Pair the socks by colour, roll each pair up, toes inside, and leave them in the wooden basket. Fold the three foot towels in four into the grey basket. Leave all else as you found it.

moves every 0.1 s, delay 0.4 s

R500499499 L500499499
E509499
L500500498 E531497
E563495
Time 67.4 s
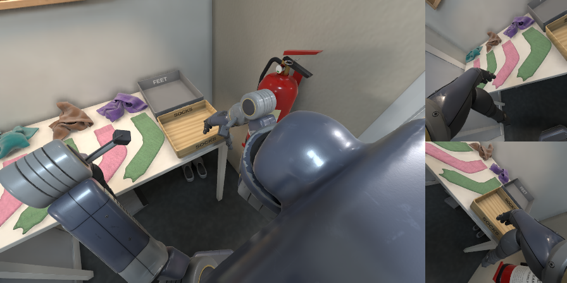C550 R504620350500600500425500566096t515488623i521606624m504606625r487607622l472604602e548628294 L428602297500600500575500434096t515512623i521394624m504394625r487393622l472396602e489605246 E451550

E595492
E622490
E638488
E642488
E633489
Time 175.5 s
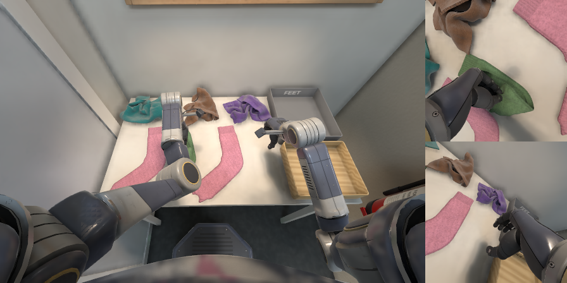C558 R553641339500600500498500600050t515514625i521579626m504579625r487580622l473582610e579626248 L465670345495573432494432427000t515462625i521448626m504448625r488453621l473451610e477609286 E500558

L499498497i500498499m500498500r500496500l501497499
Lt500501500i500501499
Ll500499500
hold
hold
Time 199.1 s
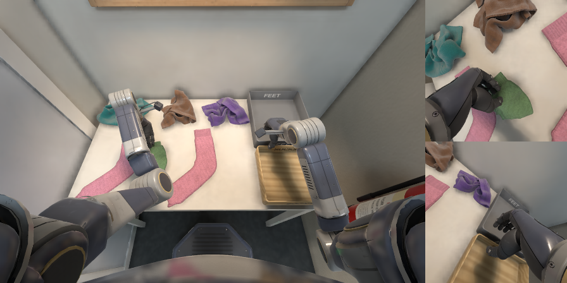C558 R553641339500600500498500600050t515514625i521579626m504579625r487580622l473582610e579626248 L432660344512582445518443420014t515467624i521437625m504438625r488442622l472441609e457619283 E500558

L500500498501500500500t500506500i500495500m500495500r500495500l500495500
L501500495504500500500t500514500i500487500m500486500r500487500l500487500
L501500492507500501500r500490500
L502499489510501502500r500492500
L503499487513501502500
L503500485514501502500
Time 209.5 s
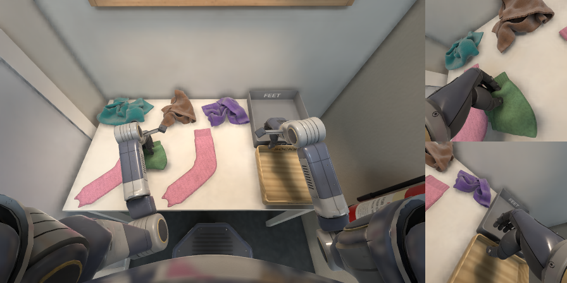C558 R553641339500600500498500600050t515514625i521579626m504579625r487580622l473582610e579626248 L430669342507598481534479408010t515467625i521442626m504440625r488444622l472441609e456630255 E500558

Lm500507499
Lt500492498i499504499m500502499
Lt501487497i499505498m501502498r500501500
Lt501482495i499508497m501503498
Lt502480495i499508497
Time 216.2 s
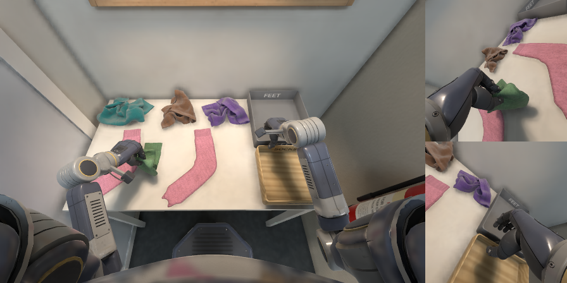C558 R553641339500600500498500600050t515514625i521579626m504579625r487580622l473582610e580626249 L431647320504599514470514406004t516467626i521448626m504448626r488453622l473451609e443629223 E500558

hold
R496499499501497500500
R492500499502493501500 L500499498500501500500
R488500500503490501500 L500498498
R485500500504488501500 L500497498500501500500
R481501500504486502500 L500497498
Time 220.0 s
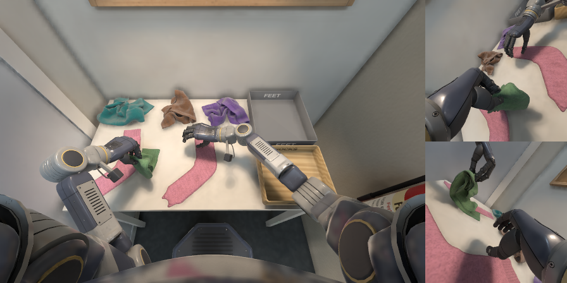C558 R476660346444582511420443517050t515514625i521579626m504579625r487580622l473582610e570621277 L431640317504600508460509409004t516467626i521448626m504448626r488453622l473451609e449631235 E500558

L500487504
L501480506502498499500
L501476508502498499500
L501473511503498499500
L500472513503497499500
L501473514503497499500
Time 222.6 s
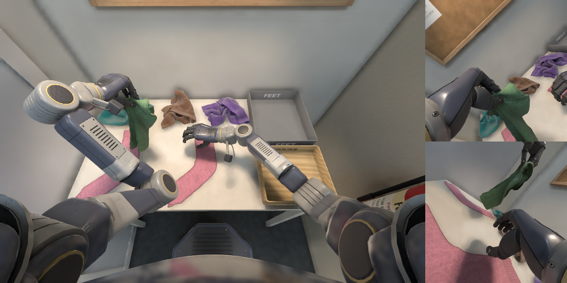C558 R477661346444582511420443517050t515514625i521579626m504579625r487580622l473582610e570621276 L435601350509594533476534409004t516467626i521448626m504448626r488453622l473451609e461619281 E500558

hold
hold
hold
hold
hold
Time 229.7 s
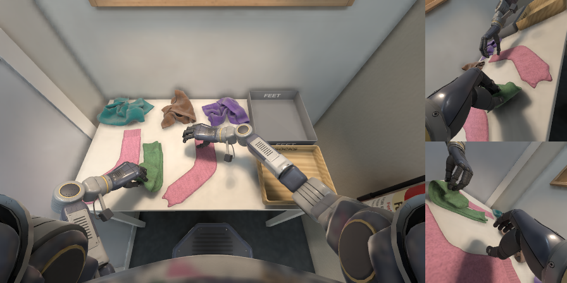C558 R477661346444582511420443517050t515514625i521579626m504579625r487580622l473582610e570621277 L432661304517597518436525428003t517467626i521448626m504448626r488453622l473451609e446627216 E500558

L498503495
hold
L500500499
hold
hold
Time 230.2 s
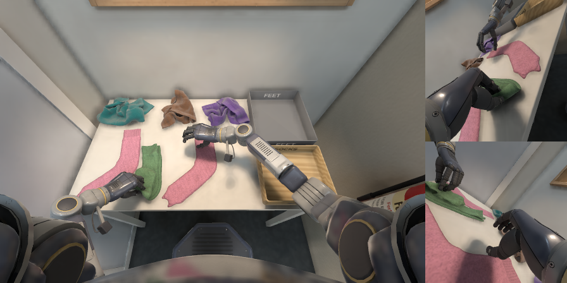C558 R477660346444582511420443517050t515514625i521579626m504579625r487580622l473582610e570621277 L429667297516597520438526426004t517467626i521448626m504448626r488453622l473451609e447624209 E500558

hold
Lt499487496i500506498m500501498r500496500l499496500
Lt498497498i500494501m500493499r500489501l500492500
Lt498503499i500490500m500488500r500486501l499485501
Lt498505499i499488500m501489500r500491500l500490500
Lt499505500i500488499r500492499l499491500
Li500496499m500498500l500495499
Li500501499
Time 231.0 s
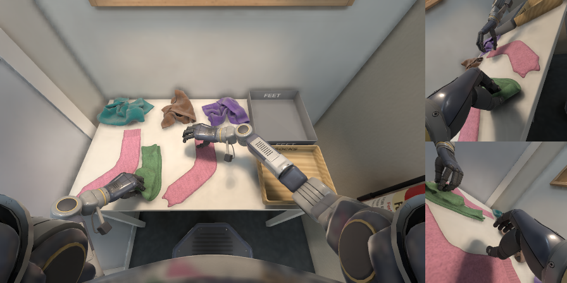C558 R477660346444582511420443517050t515514625i521579626m504579625r487580622l473582610e570621277 L429667297516597520438526426005t517466625i522446627m503446626r487448622l472447609e447624209 E500558

Lt500499500
Lt500499500
hold
hold
hold
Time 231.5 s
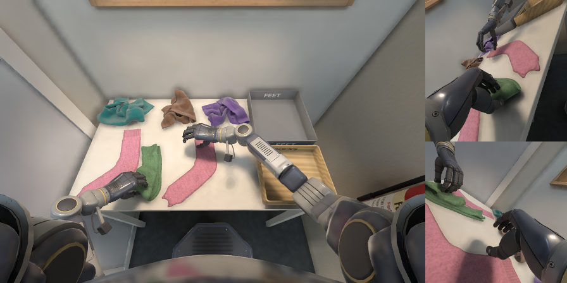C558 R477660346444582511420443517050t515514625i521579626m504579625r487580622l473582610e570621277 L429667297516597520438526426021t515472625i521435626m504435626r487435621l472433609e447624209 E500558

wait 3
L501495500500499500500t500508500i500493500m500493500r500492500l500492500
L501489501499497500500t500516500i500484500m500486500r500489500l500486500
L501485502498496501500t500519500i500482500m500482500r500484500l500484501
L501483503498495502500r500487500l501490500
L501486504497492502500
L501490505497490502500l500497500
L500493507497488502500
L500495508496487502500
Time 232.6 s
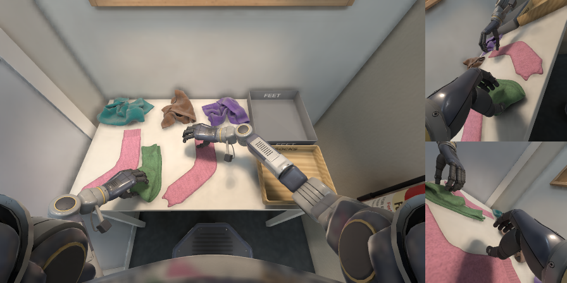C558 R477660346444582511420443517050t515514625i521579626m504579625r487580622l473582610e570621277 L429664298515597519441524423048t515485625i521421626m504422626r487424622l472419609e447624208 E500558

L500496508496487502500
L500496509497487502500
L499497509497487502500
L499497509497488501500
L499498508498491501500
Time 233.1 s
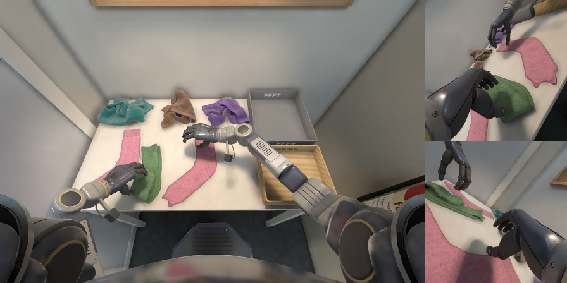C558 R477660346444582511420443517050t515514625i521579626m504579625r487580622l473582610e570621277 L429659301508599514456516411060t515491625i521416625m504416626r487415621l472413610e448623207 E500558

L499499506499494501500
hold
L500499500500499500500
hold
L501500499
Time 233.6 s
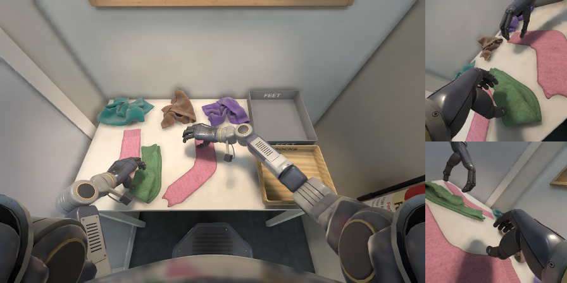C558 R477660346444582511420443517050t515514625i521579626m504579625r487580622l473582610e570621277 L428657306503600509477510403060t515491625i521416625m504416626r487415621l472413610e448624208 E500558

hold
hold
hold
L500500503498501501500
L500502507495502502500
L501503510492503502500
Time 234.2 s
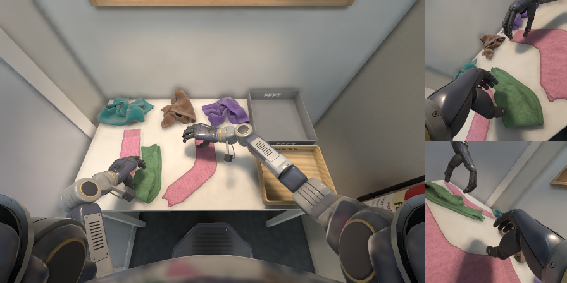C558 R477660346444582511420443517050t515514625i521579626m504579625r487580622l473582610e570621277 L428657307502600509480509402060t515491625i521416625m504416626r487415621l472413610e448624209 E500558

L502504513490503502500
L502505513489503503500
L501507512489504504500
L501508509489504503500
L501508506489504503500
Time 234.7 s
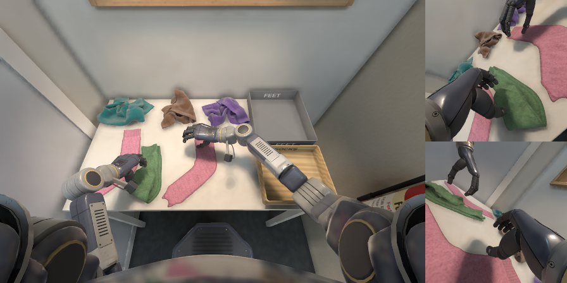C558 R477660346444582511420443517050t515514625i521579626m504579625r487580622l473582610e570621277 L428658310500600502477502403060t515491625i521416625m504416626r487415621l472413610e448627216 E500558

L501510502493503502500
L501511500
L500512498
L500512498
L500511499
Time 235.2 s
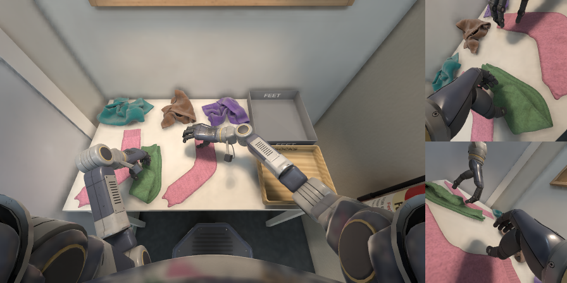C558 R477660346444582511420443517050t515514625i521579626m504579625r487580622l473582610e570621276 L428663315494598479470478407060t515491625i521416625m504416626r487415621l472413610e449631235 E500558

L500508500
L500504500
hold
hold
hold
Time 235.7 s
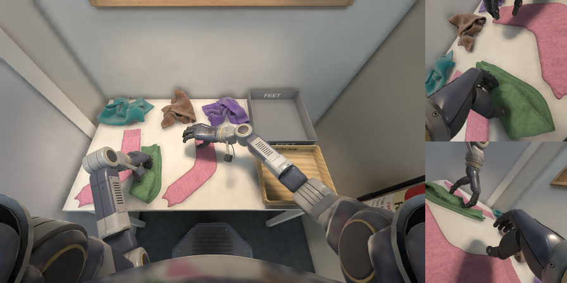C558 R477660346444582511420443517050t515514625i521579626m504579625r487580622l473582610e570621277 L428669315493597479470478407060t515491625i521416625m504416626r487415621l472413610e448631234 E500558

L501500502
L501500505i500499500m500499500
L502500508m501499499
L502499510
L502499511
L503500512m500499500
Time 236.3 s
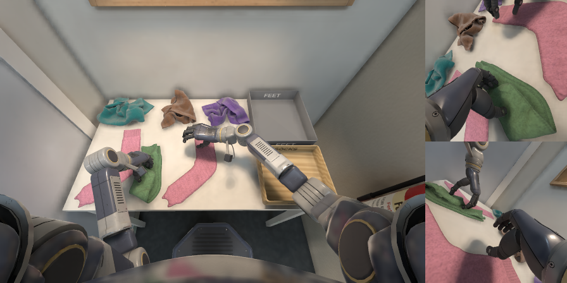C558 R477660346444582511420443517050t515514625i521579626m504579625r487580622l473582610e570621277 L428670316493598479470478407060t515491625i521416625m504416626r487415621l472413610e448631234 E500558

L503500512
L502499513m499500501
L502499513
L502500512i500499500
L502499512
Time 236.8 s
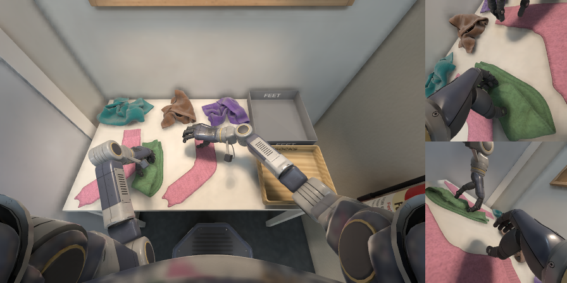C558 R477660346444582511420443517050t515514625i521579626m504579625r487580622l473582610e570621277 L429670322493598479470478407060t515491625i521416625m505416625r487415621l472413610e449632240 E500558

L502499512
L502500512m500499500
L502500511
L502499508
L501499506
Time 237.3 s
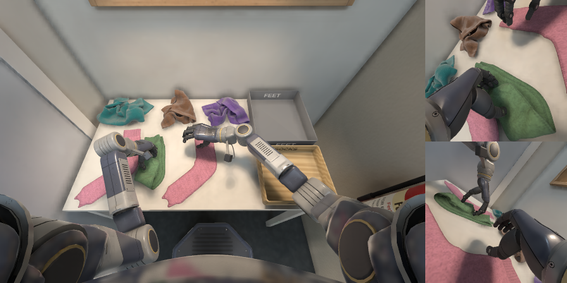C558 R477660346444582511420443517050t515514625i521579626m504579625r487580622l473582610e570621276 L430670330494598479470478407060t515491625i521416625m504416625r487415621l472413610e450631247 E500558

hold
Lm501499500
L501500499
hold
hold
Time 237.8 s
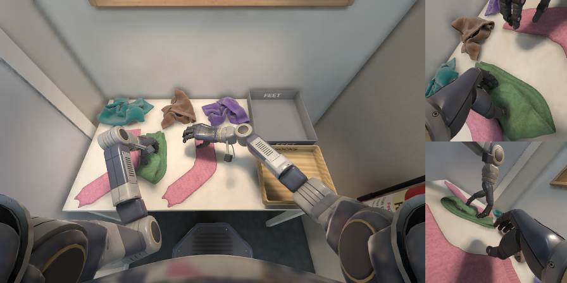C558 R477660346444582511420443517050t515514625i521579626m504579625r487580622l473582610e570621276 L431670335493597479470478407060t515491625i521416625m504416625r487415621l472413610e451631253 E500558

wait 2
L500500497503500499500m499500500
L500500496507500498500
L500500495508500498500
L500499495508500497500
L501499496508500497500
L500500496507500498500
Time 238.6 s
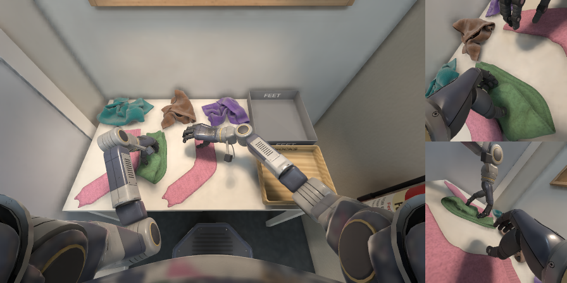C558 R477660346444582511420443517050t515514625i521579626m504579625r487580622l473582610e570621276 L431670334494598482470481407061t515491625i521415625m504415625r487415621l472413610e451631251 E500558

L500500497505500499500i500501500
hold
hold
hold
Lt500497500i500504500m500504500r500504500l500503500
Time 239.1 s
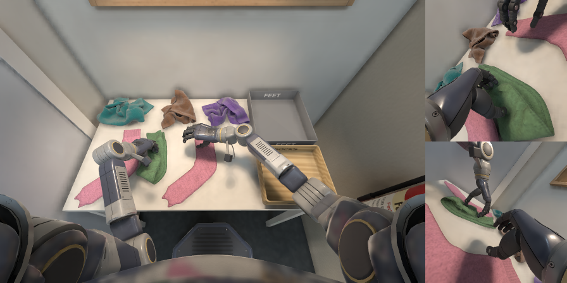C558 R477660346444582511420443517050t515514625i521579626m504579625r487580622l473582610e570621276 L431670333499600496469496405061t515491625i521415625m504415625r487415621l472413610e450632242 E500558

L500499498t500496500i500505500m500505500r500505500l500504500
L500499497i500505500m500505500r500505500
L499500496t500496500i500505500m500505500r500505500l500503499
L499500496t500496500i500505500m500505500r500505500l500503500
L499499496t500496500i500505500m500505500r500505500l500504500
L499499496t500496500i500505500m500505500r500505500l500505500
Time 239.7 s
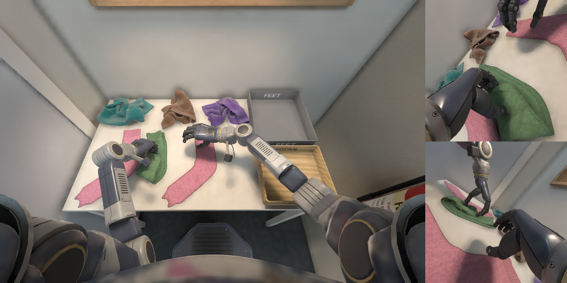C558 R477660346444582511420443517050t515514625i521579626m504579625r487580622l473582610e570621276 L431670333499600497469497405054t515489625i521420625m504419625r487419621l472417610e449632241 E500558

L499500496t500495500i500505500m500505500r500505500
L500500496t500495500i500505500m500505500r500505500l500504500
L500499496t500495500i500506500m500505500r500505500l500505500
L500499496t500495500i500506500m500505500r500505500l500505500
L499499496t500495500i500506500m500505500r500505500l501505500
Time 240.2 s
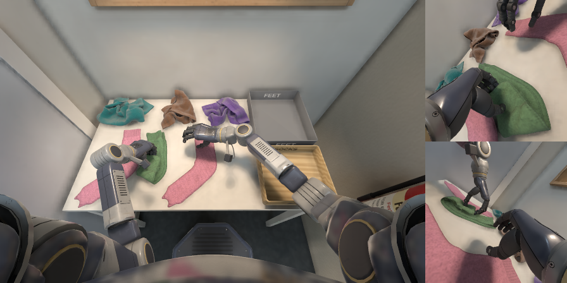C558 R477660346444582511420443517050t515514625i521579626m504579625r487580622l473582610e570621276 L431670331499600497469497405042t515484625i521427626m504426625r487426622l472422609e449632239 E500558

L499500496t500494500i500506500m500505500r500505500l501505500
L499500496t501494500i500506500m500505500r500505500l500505500
L499499496t501494500i500506500m500505500r500505500l500505500
L499499496t500494500i500506500m500506500r500505500l500505500
Lt500494500i500506500m500506500r500505500l500505500
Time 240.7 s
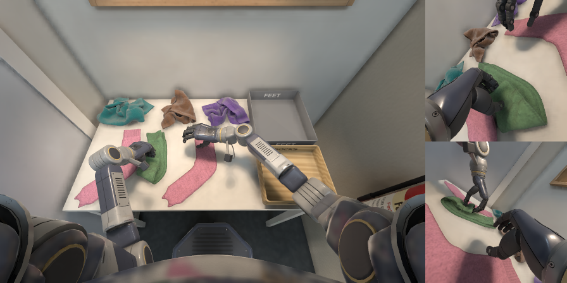C558 R477660346444582511420443517050t515514625i521579626m504579625r487580622l473582610e570621276 L430670329499600497469497405025t515476625i521437626m504435625r487435622l472430609e449632237 E500558

L500499497t500494500i500507500m500506500r500505500l500505500
L499499496t500493499i500507499m500506499r500505500l500505500
L499500496t500493499i500507498m500506499r500505500l500506500
L500500497t500493499m500506499r500505500l500506500
L500500497t500498500m500506500r500505500l500506500
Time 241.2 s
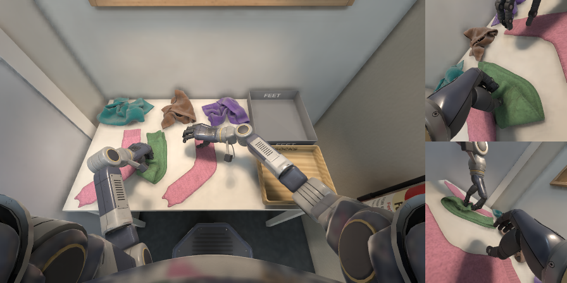C558 R477660346444582511420443517050t515514625i521579626m504579625r487580622l473582610e570621277 L430670328499600497469497405007t515467625i521446626m504444626r487443622l472438609e449631236 E500558

Lt500494498i499504499m501501499r500505500l500507500
Lt501488497i499506498m501503498
Lt501483495i499509497m501504498
hold
hold
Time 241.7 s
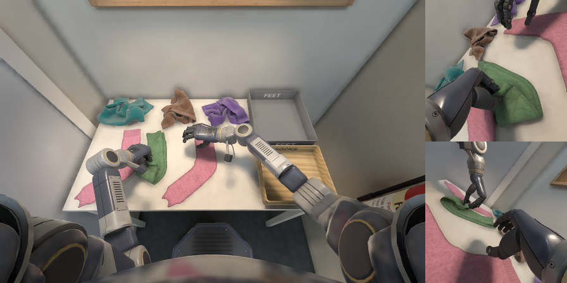C558 R477660346444582511420443517050t515514625i521579626m504579625r487580622l473582610e570621276 L429670327499600497469497405001t515466626i521449626m503450626r487451622l472447610e449631235 E500558

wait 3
L500496498499500500500
L500493496499501500500
L499490494498503500500
L499488492498504501500
L498487492498504501500
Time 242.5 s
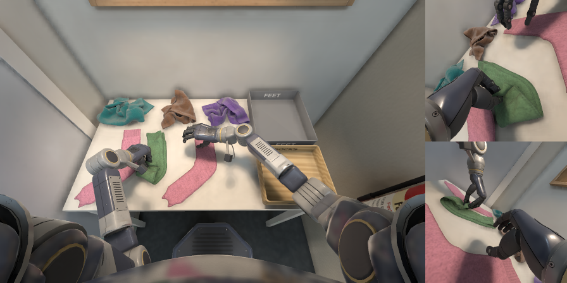C558 R477660346444582511420443517050t515514625i521579626m504579625r487580622l473582610e570621276 L429670327499600497469497405001t515465625i522449626m504449626r487453622l472451609e449631235 E500558

L498488490497504501500
L498488489496504502500
L497489488496505502500
L496490488496506502500t501483495
L496491487495505502500
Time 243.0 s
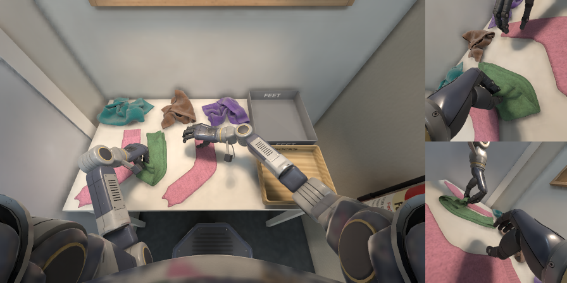C558 R477660346444582511420443517050t515514625i521579626m504579625r487580622l473582610e570621276 L428665323498600494464493407001t515465625i522449626m504449626r487453622l472452609e449631237 E500558

L496492487496505502500i499509496
L495494488496505502500m500505497
L496495489497504501500
L498497492498502501500
L499498495
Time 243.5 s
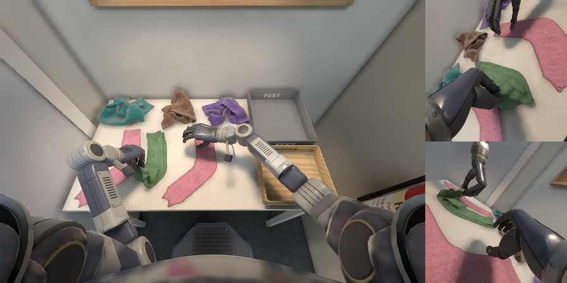C558 R477660346444582511420443517050t515514625i521579626m504579625r487580622l473582610e570621276 L426659317493599486456485411001t515465626i522449626m504449626r487453622l472452609e450632240 E500558

L500499498499501500500
hold
hold
L501500502498499501500
L503500505496497502500
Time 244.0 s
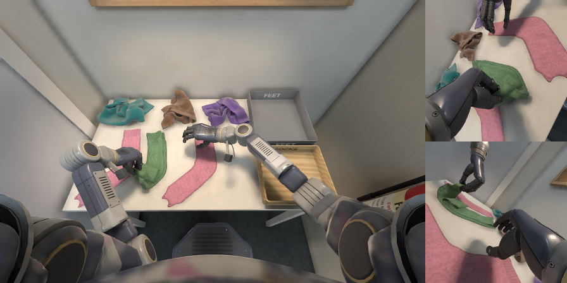C558 R477660346444582511420443517050t515514625i521579626m504579625r487580622l473582610e570621276 L425657312490598482452480415000t515464625i522448626m504449626r487453622l472452609e450632241 E500558

L505500508494496503500
L505501509492496504500
L505502510491495505500
L506503511491495505500
L506504511491495505500
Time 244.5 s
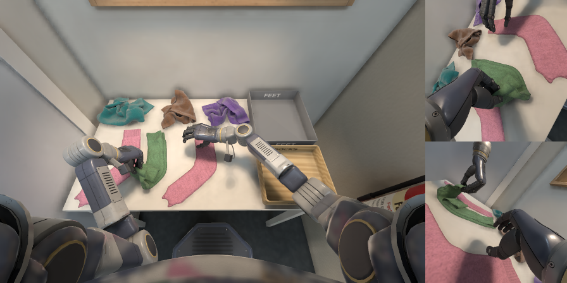C558 R477660346444582511420443517050t515514625i521579626m504579625r487580622l473582610e570621277 L425658314489597477454475415000t515464625i522448626m504449626r487453622l472452609e450632244 E500558

L505505510490495505500
L505506508491495504500
L505508508493495503500e507495517
L505510508493495503500e507495516
L505512507493495503500
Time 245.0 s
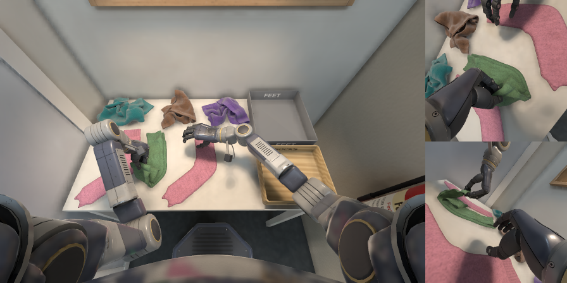C558 R477660346444582511420443517050t515514625i521579626m504579625r487580622l473582610e570621276 L428659319483590459465456417000t515464625i522448626m504449626r487453622l472452609e451631254 E500558

L503513506493496502500
L503512505494496502500
L503510503495497502500
L502508501496498501500
L501504501
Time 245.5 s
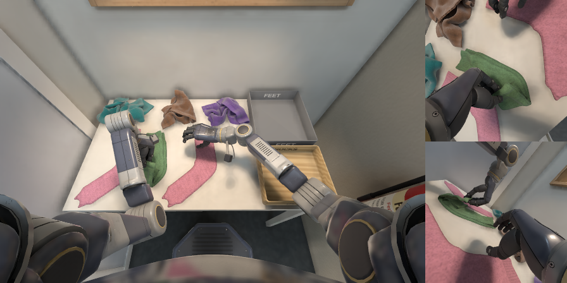C558 R477661346444582511420443517050t515514625i521579626m504579625r487580622l473582610e570621276 L430665323483581444476442422000t515464625i522448626m504449626r487453622l472452609e454628263 E500558

hold
hold
hold
Lt501486495i498509497m501504498r500498500l500498500
L500499498t500493497i499501499m500498499r500492500l499493501
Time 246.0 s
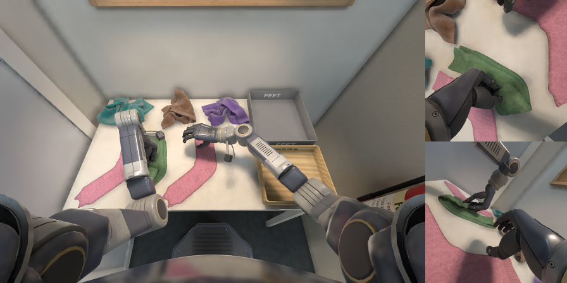C558 R477661346444582511420443517050t515514625i521579626m504579625r487580622l473582610e570621276 L431669325484577438480436426000t515464626i522448626m504449626r487453622l472452609e454627267 E500558

Lt500502499i499492500m500491500r500489500l499487501
Lt500505499i499491499m500489499r500487500l500488500
Li499489499m500491499r500492500
Li500495500m500496500r500495500l501495499
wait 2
L500499499
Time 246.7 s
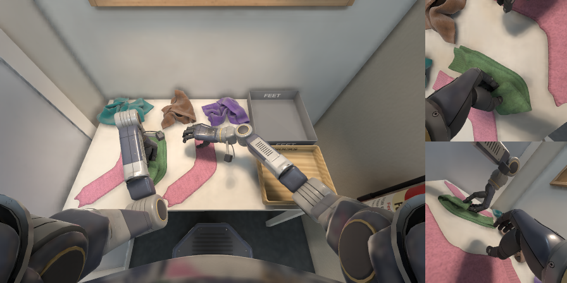C558 R477661346444582511420443517050t515514625i521579626m504579625r487580622l473582610e570621276 L431669325484577438480436426011t515467624i521441625m504440625r487441622l472439610e454627267 E500558

L500498498
hold
L500498497
hold
L500499498
hold
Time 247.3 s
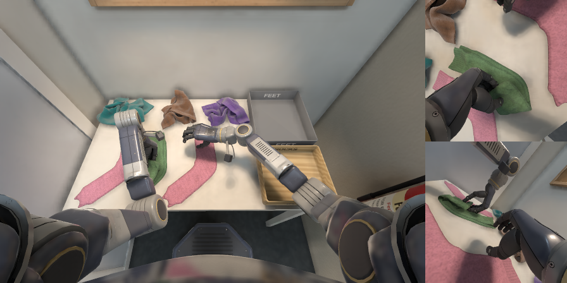C558 R477661346444582511420443517050t515514625i521579626m504579625r487580622l473582610e570621276 L431669324484577438480436426016t515469624i521437626m504437625r487438622l472435609e454627267 E500558

L500499499
hold
L500499499
hold
L500499500
L501499503
L502499506
L502498507
L502497506502500500500
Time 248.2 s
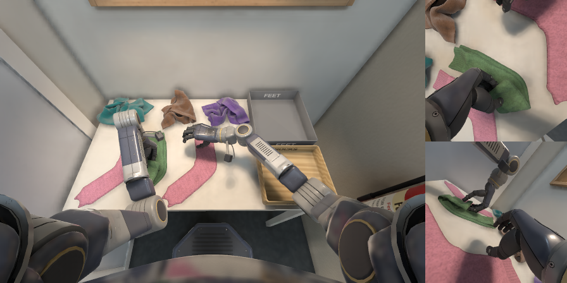C558 R477661346444582511420443517050t515514625i521579626m504579625r487580622l473582610e570621276 L431668324484577438480436426016t515469624i521437626m504437625r487438622l472435609e454627266 E500558

L502495504504500499500
L502492502506500499500
L501489502507500499500
L500488501507500498500
L500487500506500498500
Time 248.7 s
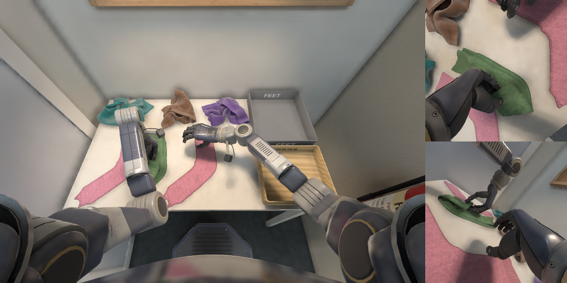C558 R477661346444582511420443517050t515514625i521579626m504579625r487580622l473582610e570621276 L431668327484577438480436426016t515469624i521437626m504437625r487438622l472435609e454626269 E500558

L500488499505500499500
L501489499504500499500
L501493499503500499500
L500497499
hold
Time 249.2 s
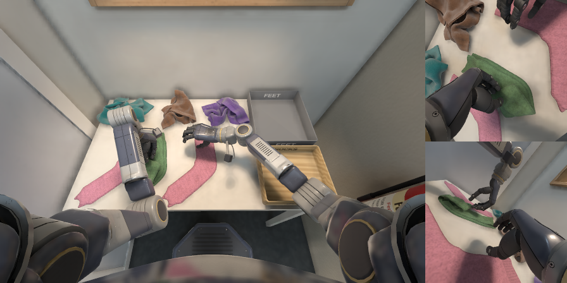C558 R477661346444582511420443517050t515514625i521579626m504579625r487580622l473582610e570621276 L432663329486584447478446419016t515469624i521437626m504437625r487438622l472435609e454627266 E500558

hold
hold
hold
L500499498501500499500t500506500i500494500m500494500r500494500l500494500
L500498496503500499500t500514500i500486500m500486500r500487500l500487500
L499498494505500499500t500521500i500479500m500483500r500481500l500479500
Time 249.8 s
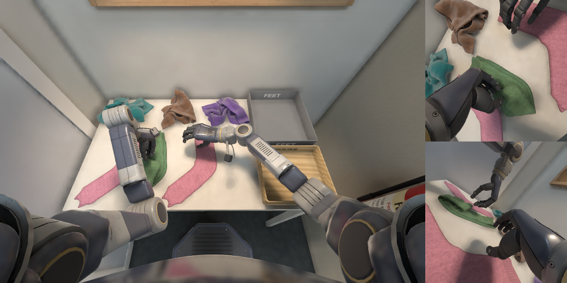C558 R477661346444582511420443517050t515514625i521579626m504579625r487580622l473582610e570621276 L432659329487587452478450416016t515469624i521437626m504437625r487438622l472435609e454628265 E500558

L498497493506501498500t500525500i500475500m500480500r500477500l499477498
L498497492507501498500t500526500i500475500m500476500r500478501l500478494
L498498492508501498500t500521499i500479498m500476500r500476500l501485494
L498499492508501498500t500513498m500483499r500484499l501490495
L498499492507501498500
L499499493507501497500
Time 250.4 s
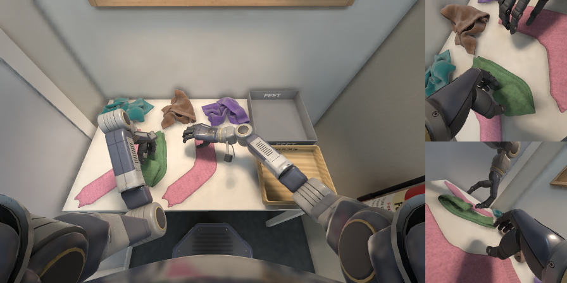C558 R477661346444582511420443517050t515514625i521579626m504579625r487580622l473582610e570621276 L432659328489589457477455414050t515486625i521419626m504422626r487421622l472416610e454629261 E500558

L499499493508501497500
L498499492508500498500
L498499492508500498500
L498500492508501498500
L498501492507501498500
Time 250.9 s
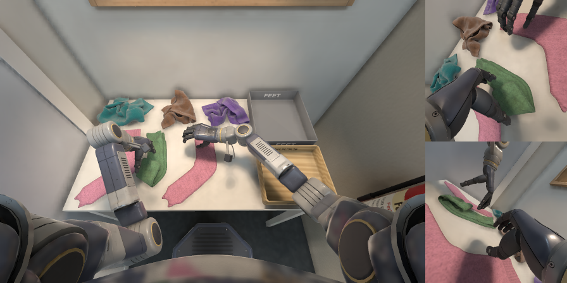C558 R477661346444582511420443517050t515514625i521579626m504579625r487580622l473582610e570621276 L431658324492596472473471408096t515512623i521397625m504394625r487393622l472396602e452631251 E500558

L499502493507500497500
L499502493508500497500
L498503493508501498500
L498504493508501498500
L499504493507500497500
